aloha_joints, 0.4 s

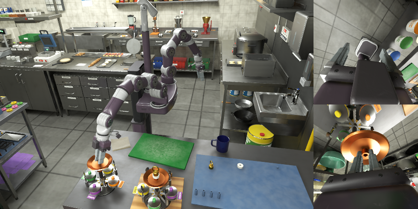R joints 107 44 16 58 -7 42 18, -134 -754 231, -18 -30 -94, 85 -52 1, 21. L joints 46 -1 36 107 20 36 -42, 317 387 234, 19 -10 -98, 32 -93 16, 94. Torso joints 823. Base. Camera 397 -1513 1041, -23 84 -50, 97 23 -5
[0.801, -0.011, 0.622, 1.874, 0.357, 0.633, -0.741, 1.00, 1.872, 0.774, 0.274, 1.015, -0.118, 0.736, 0.318, 0.22, 0.823, 0.000, 0.000, 0.000]

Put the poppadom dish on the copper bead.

[0.800, -0.013, 0.622, 1.875, 0.357, 0.632, -0.741, 1.00, 1.934, 0.717, 0.316, 1.088, -0.105, 0.671, 0.253, 0.00, 0.823, 0.000, 0.000, 0.000]
